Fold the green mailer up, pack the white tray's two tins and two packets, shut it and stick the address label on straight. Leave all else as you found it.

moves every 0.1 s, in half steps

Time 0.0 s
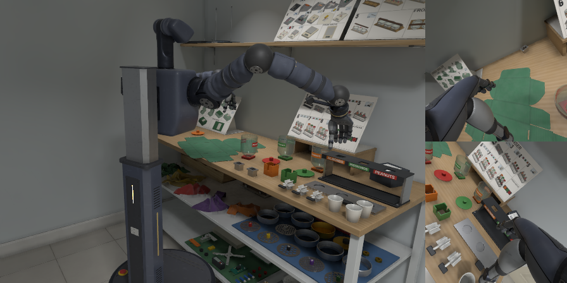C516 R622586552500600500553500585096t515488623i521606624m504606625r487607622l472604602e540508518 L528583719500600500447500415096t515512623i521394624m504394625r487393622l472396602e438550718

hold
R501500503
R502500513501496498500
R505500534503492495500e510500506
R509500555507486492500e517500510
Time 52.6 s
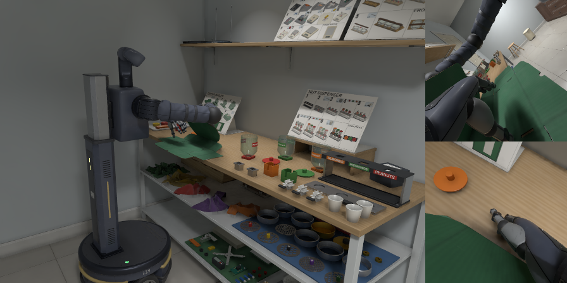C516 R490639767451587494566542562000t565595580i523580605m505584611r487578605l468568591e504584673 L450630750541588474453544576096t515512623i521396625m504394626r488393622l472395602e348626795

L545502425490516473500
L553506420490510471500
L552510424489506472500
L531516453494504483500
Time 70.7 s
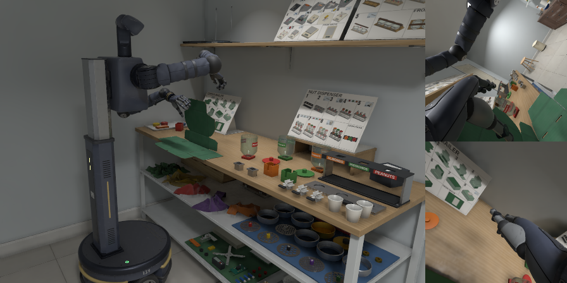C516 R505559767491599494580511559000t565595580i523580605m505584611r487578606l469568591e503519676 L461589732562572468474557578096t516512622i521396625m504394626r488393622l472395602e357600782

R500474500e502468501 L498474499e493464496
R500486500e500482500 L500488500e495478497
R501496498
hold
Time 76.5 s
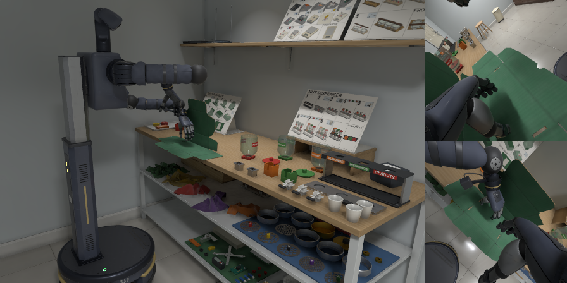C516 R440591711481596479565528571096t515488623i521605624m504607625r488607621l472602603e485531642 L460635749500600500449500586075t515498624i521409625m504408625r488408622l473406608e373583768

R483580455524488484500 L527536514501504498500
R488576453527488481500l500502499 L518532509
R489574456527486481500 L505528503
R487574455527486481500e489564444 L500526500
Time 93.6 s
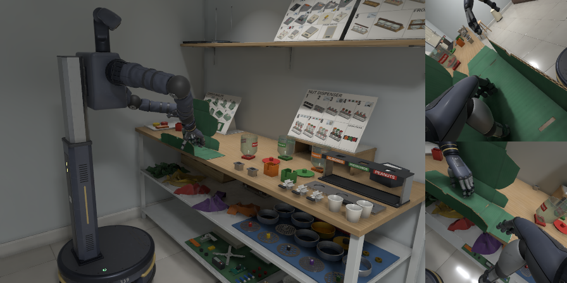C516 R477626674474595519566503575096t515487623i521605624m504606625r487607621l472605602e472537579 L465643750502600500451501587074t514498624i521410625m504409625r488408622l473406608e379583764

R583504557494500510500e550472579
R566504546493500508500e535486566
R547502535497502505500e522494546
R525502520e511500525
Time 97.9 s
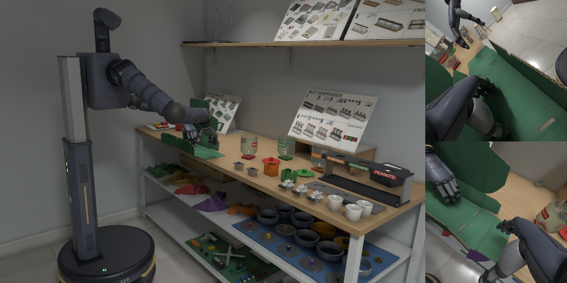C516 R492627684469593517567509574096t515487623i521605624m504606625r487607621l472605602e464567584 L465643751502600500451500587074t514498624i521410625m504409625r488408622l473406608e379583764

Re469552509
R501502503e467554513
Re464556518
Re461558523
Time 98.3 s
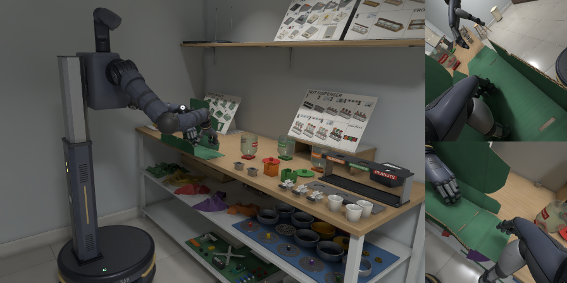C516 R492627684469593517567509574096t515487623i521605624m504606625r487607621l472605602e456579586 L465643750502600500451501587074t514498624i521410625m504409625r488408622l473406608e379583764

Re459558529
Re457558537
Re455558543
Re454554549
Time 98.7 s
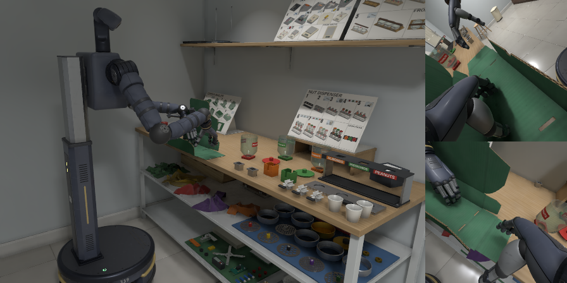C516 R492627684469593517567509574096t515487623i521605624m504606625r487607621l472605602e446592593 L465643750502600500451501587074t514499624i521410625m504409625r488408622l473406608e379583764

Re457548551
Re475528534
hold
hold
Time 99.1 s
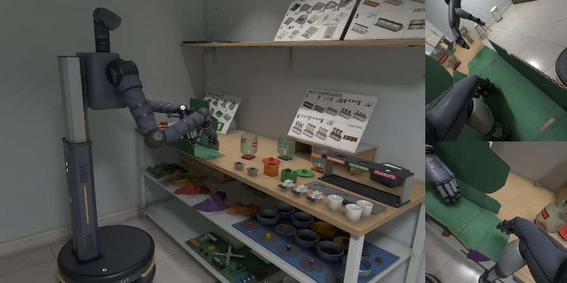C516 R492627684469593517567509574096t515487623i521605624m504606625r487607621l472605602e440599600 L465643751502600500451500587074t514498624i521410625m504409625r488408622l473406608e379583764

hold
R534508521499498502500t500505501i500497501m500499500r500498500l500499501
R566514542500496504500t500511502i500491501m500490500r500490500l500493504
R577514551500496504500m500488500r500488500l500491505
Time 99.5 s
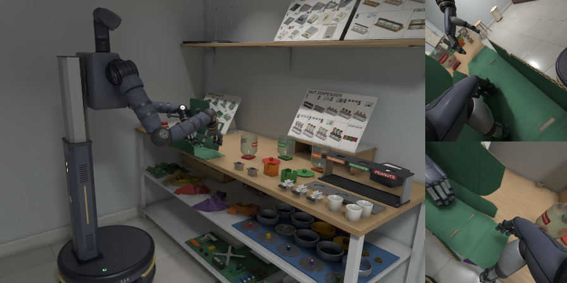C516 R501629690466593516565511575090t515495624i521599625m504600625r487600622l472601604e446598606 L465643750502600500451501587074t514498624i521410625m504409625r488408622l473406608e379583764

R575514550500496504500t500508501i500494500m500488500r500489500l501492504
R572516550500496504500t500505500i500495500m500495500r500495500
R566520554501496503500i500498500m500499500l500497501
R545528564502498504500t500514501i500491501m500497500
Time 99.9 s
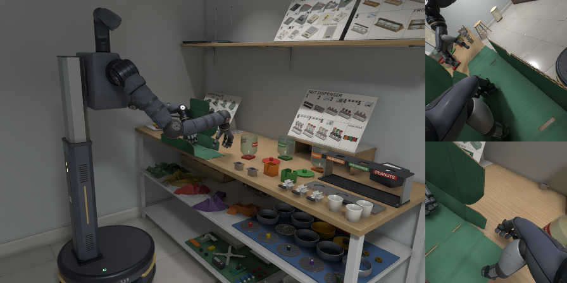C516 R515632701462591515562513578077t515501625i521593625m504593625r487593622l472594607e458592623 L465643751502600500451501587074t514498624i521410625m504409625r488408622l473406608e379583764

R521532573504500505500t500504500i500497500m500499500
R486528573t500498500i500499500
R458520561501502498500l501499501
R441514516i500502500
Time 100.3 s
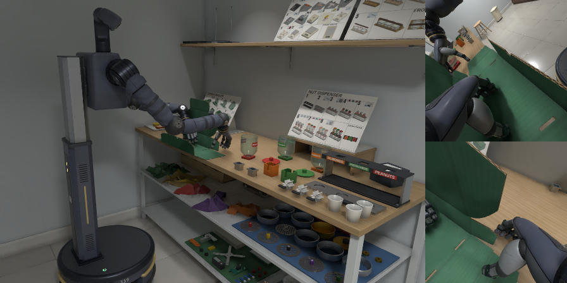C516 R510637715461590516562513578074t515503625i521591626m504592625r487593622l472593608e458591635 L465643751502600500451501587074t514498624i521410625m504409625r488408622l473406608e379583764

R435510473500502496500l501500500
R430506461501502487500l500501500
R422500474501500479500
R418498500501496475500i500498500e432536454
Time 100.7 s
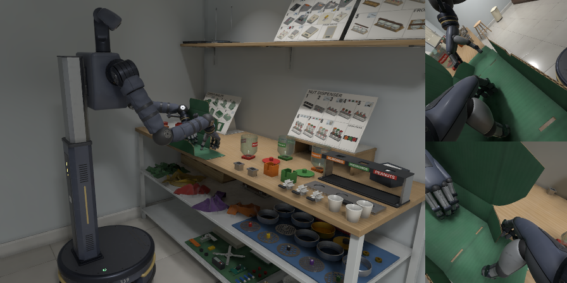C516 R495638708473595517563504577076t515502625i521594625m504592625r487593622l473593608e446600621 L465643750502600500451501587074t514499624i521410625m504409625r488408622l473406608e379583764

R420500524501496471500
R434502551503502476500i500497500
R456502558503506483500i500497500
R498498508499504495500
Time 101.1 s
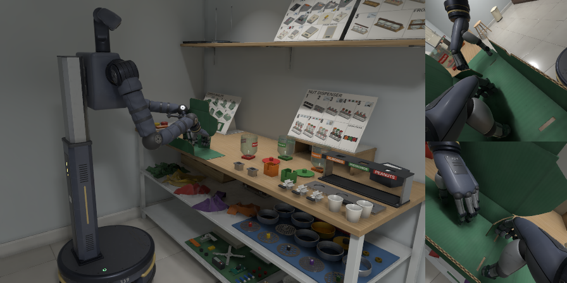C516 R483637717489597519565492576074t515502625i520590625m504592625r487593622l473593608e433606621 L465643751502600500451501587074t514498624i521410625m504409625r488408622l473406608e379583764

R534496451494500506500i501500500
R560496424496498511500
R562496423497500512500i501501500
R529496424501510510500i500501500
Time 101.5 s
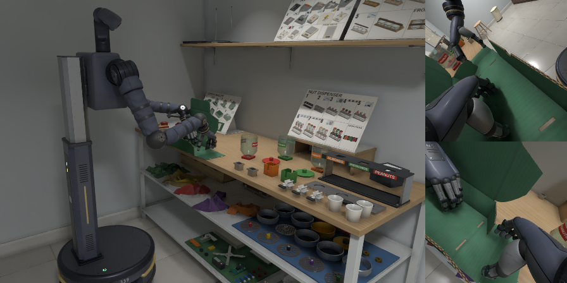C516 R494636701482597517566499575074t515502625i521591625m504592625r487593622l473593608e439602613 L465643750502600500451501587074t514499624i521410625m504409625r488408622l473406608e379583764

R488500427503520507500
R455506447502528504500
R443510478501530503500
R464508521499528502500
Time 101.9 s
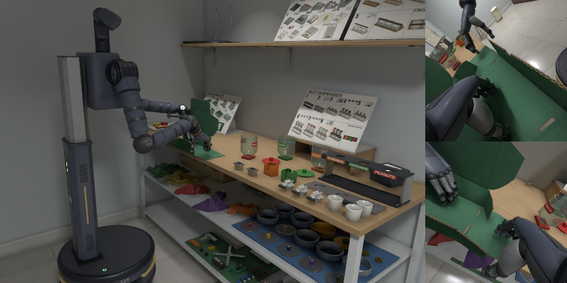C516 R484637692484596522580500560075t515502625i521591625m504592625r487593622l473593608e427605603 L465643750502600500451501587074t514499624i521410625m504409625r488408622l473406608e379583764

R497504556499524502500
R531502570500522500500
R549502569498518499500
R532502575498506499500e534496567
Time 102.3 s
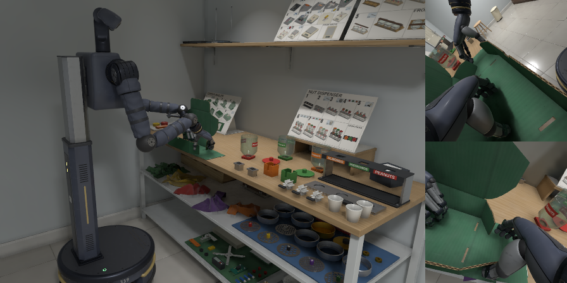C516 R490637706487596524588500548076t514500624i521591625m504592625r487593622l473593608e427608619 L465643750502600500451501587074t514499624i521410625m504409625r488408622l473406608e379583764

R504500579500494500500t501499500i500504500m500503500r500502500l499503499e538490549
R482500569500488500500t502498500e524492533
R468502553500484500500t503495500i500505500m500505500r500504500l500505498e510496522
R463502546500484500500t504492500i500507500m500506500r500506500l500505498e512496512
